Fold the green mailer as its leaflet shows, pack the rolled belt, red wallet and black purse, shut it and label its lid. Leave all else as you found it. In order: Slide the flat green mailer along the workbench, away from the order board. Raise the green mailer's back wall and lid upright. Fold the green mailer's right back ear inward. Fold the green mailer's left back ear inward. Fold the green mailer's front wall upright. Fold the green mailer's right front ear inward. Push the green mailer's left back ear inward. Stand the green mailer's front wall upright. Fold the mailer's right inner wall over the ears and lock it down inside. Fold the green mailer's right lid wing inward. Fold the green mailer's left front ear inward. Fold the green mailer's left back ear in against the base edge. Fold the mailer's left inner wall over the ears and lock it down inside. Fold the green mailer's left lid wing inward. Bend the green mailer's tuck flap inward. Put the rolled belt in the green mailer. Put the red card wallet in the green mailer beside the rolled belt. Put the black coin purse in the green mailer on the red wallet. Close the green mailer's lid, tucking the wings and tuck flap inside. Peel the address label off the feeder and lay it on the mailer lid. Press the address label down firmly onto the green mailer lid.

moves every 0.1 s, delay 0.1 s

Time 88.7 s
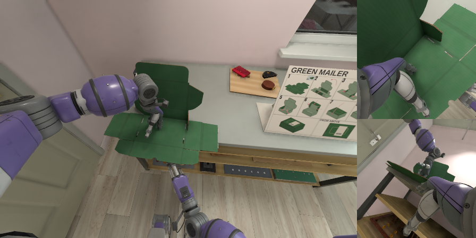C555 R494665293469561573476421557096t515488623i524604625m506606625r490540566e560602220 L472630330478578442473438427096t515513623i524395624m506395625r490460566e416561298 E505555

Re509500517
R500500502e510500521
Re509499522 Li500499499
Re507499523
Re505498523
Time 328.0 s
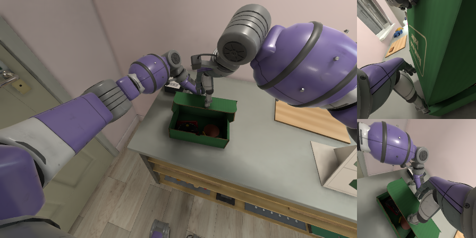C553 R520576336502599487482513598055t515512625i521581625m504582625r487582622e587542281 L516617366499600495402500518095t516508624i521398625m504398626r487397621e454561315 E518553

R487508504510505501500
R489511501509503502500t500500499i500501500
R494514497507501502500
R499513495507501501500
R500509495507500501500t501502500
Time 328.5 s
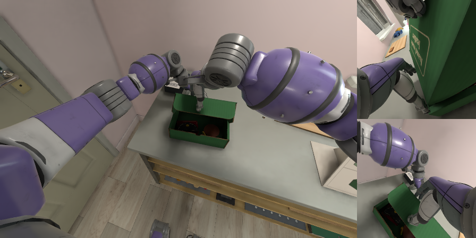C553 R515581336499600502488498599057t514510624i521582625m504582625r487582622e586548279 L516617366499600495402500518095t516508624i521398625m504398626r487397621e454561315 E518553

R500507497507500501500
R500506497507500500500e506505494
R500505497507500500500t501503500e505504495
R500505497507500501500e505506494
R500507498507500501500t501504500
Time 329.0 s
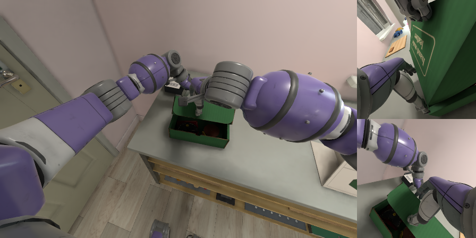C553 R515584334498599515488485598057t515510624i521582625m504582625r487582622e589551276 L516617366499600495402500518095t516508624i521398625m504398626r487397621e454561315 E518553

R500508498507500501500
R500510498507500501500
R501512498507500501500
R501513499507500501500t501503501
R501515499506500501500
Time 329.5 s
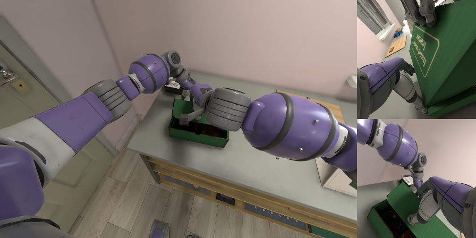C553 R515588334496596528488472595056t515511624i521582625m504582625r487582622e591557272 L516617366499600495402500518095t515508624i521398625m504398626r487397621e454561315 E518553

R501517500505500501500
R500519500504500500500
R500520501503500500500t500503500e499510493
R501520501503500500500e500509493
R501516501503500500500e500508494 Li500501500
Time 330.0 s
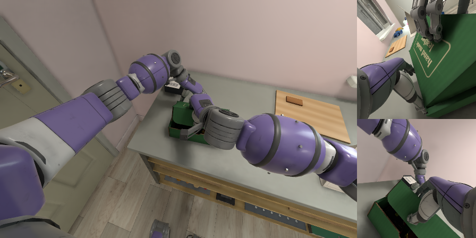C553 R515597334495594534488465593056t516511625i521582625m504582625r487582622e592563267 L516617366499600495402500518095t515508624i521398625m504398626r487397621e454561315 E518553

hold
Ri500498500m500499500r500498500 Li501500500
Rt500508499i500495500m500498500r500494500
hold
R501504502500501500500i500496500 Li501499500
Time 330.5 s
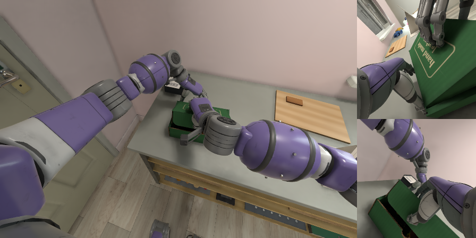C553 R515599333495593536488464592055t516511625i521582625m504580625r487578622e592564266 L516617366499600494402500518095t514508624i521399626m504398626r487397621e454561315 E518553

R501508503501501500500
R500511502502501500500
R500512500503501500500t500507500
R500510500t500505500i500498500
Rt500504500i500499500m500501500
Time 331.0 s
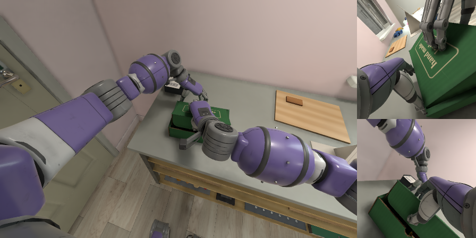C553 R514602333495592540489460591055t515511625i521581625m504580625r487577622e591567264 L516617366499600494402500518095t514508624i521398625m504398626r487397621e454561316 E518553

Rt500503500i500500501 Lt502500500
Rt500503500i500501501
Rt500503500 Li502501499
R501504501t500506500i500498500
R501507500t500509500i500496500m500499500
R501508500 Lt502501500i501498499
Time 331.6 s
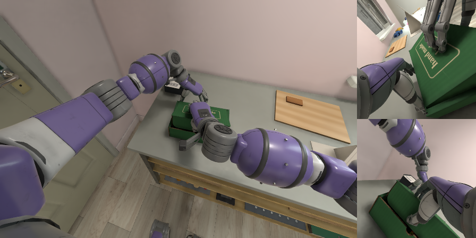C553 R514603333495592540489460591058t516509625i521582626m504581625r487577622e591568264 L516617366499600494402500518093t515508624i521401625m504398626r487397621e454561315 E518553

Li501497500
Rm500498500 L500500500500501500500
Rt500508499
hold
Li501499500
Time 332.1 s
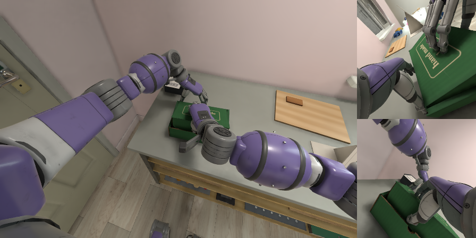C553 R514604333495591540489459591056t516510624i521582626m504581625r487577622e591568264 L516617366499600494402500519096t515509624i521398625m504398626r487397621e455561316 E518553

R501503501498500499500t500504500i500499500m500499500
R501504500495500499500t500500501i500501500m500501500
R501503499492500499500t500499500r500501500
R501502498491500499500t499499500i500502500m500502500r500502500
R501502497490500498500t499499500i500502500m500502500r500503500 Li500501500
R501503495489500498500t499497500i500503500m500503500r500504500
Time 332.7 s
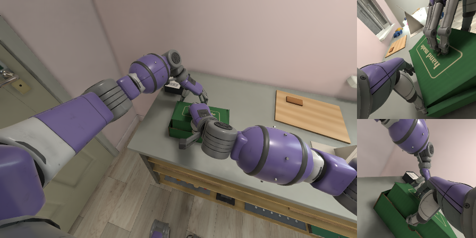C553 R514605331496596529489470595062t516508625i521585625m504585625r487578622e590566266 L516617366499600494402500519096t516509624i521397625m504398626r487397621e455561315 E518553

R500503495490501499500t499492500i500509500m500510500r500514500e498491508 Lt500499500
R500503494491500499500i500511500m500511500r500516500e499493507
R500504494492500499500i500510500m500510500e498495505 Lt499500500i500500501
R500504495493500499500i500507499m500506500r500505499
R499504497493500499500i500503499
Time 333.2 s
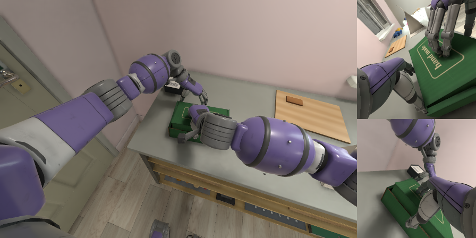C553 R515607328498599515489485598083t515500625i521598625m504598625r487595622e590563269 L516617366499600495402500519096t515508624i521398625m504398626r487397621e455561316 E518553

R499505497492500499500
R499504498493500499500i500498500m500499500
R499504498494500499500i500496501m500497501
R499504499496500500500i500496501m501495501
R500505500498500500500m501493501
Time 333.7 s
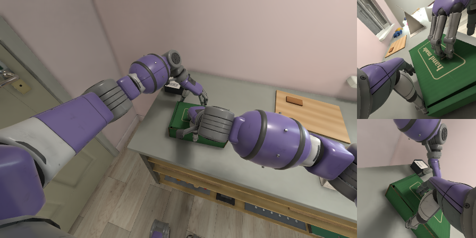C553 R514608326499600504489496599084t515500625i521596625m503601625r487595621e588562271 L516617366499600495402500519095t515508624i521398625m504398626r487397621e455561315 E518553

R500506499i500498500m501492501
R499506499m501492501
R500505500m500493500
R500505500m500494500
hold
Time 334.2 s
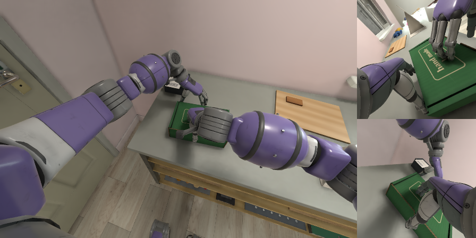C553 R514610327499600505489495599080t515500625i521594625m504595625r487595621e588563270 L516617366499600495402500519095t515508624i521398625m504398626r487397621e455561316 E518553

R500505499
R500501499
R500496498
R500487499
R500476501m500500501
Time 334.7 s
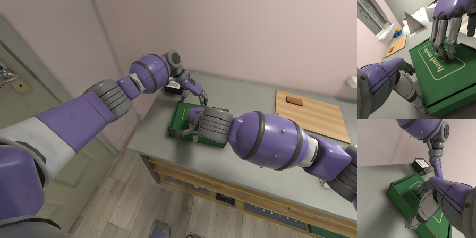C553 R514608326499600504489496599078t515500625i521594625m504591626r487595621e588563271 L516617366499600494402500519095t515508624i521398625m504398626r487397621e455561315 E518553

R500478501m500503500e502487507
R500489500
Rm500503499
hold
Rt500499500i500501500m500502500r500501500 Lr500502501
R506496497t500493500i500507500m500507500r500506500 L500493503t500494500i500506500m500505500r500508501
